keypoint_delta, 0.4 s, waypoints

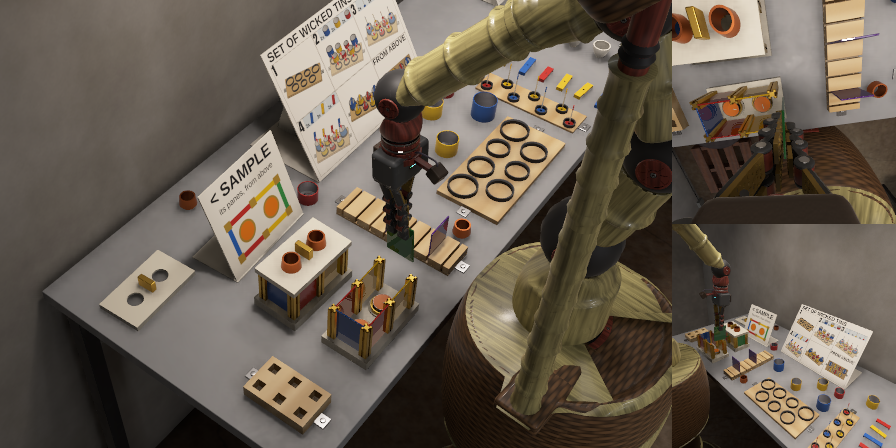R 142 1202 1103, 7 100 -7, 68 0 73, 2. Base. Camera 1398, 2 74 68, 100 -2 0

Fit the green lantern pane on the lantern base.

R491511484507500502498501497 B500501500
